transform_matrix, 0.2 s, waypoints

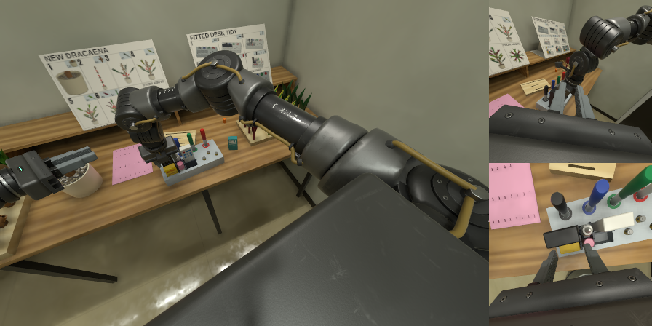R 636 -6 126, 26 -1 -97, -5 -100 0, 51. L 567 144 326, 34 -92 -21, -94 -35 0, 19. Base. Head -32 52. Camera 115 -39 659, 52 -33 -79, -53 -85 0
right matrix: 0.966 -0.047 0.256 0.636 -0.046 -0.999 -0.011 -0.006 0.256 -0.002 -0.967 0.126; gripper: 0.051
left matrix: 0.074 -0.937 0.342 0.567 -0.198 -0.350 -0.916 0.144 0.977 0.000 -0.211 0.326; gripper: 0.019
base: 0.000 0.000 0.000
head: -0.558 0.907

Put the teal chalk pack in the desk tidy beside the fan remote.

right matrix: 0.965 -0.082 0.248 0.630 -0.081 -0.997 -0.015 -0.035 0.249 -0.005 -0.969 0.162
left matrix: 0.073 -0.937 0.342 0.566 -0.199 -0.350 -0.915 0.143 0.977 -0.001 -0.212 0.327
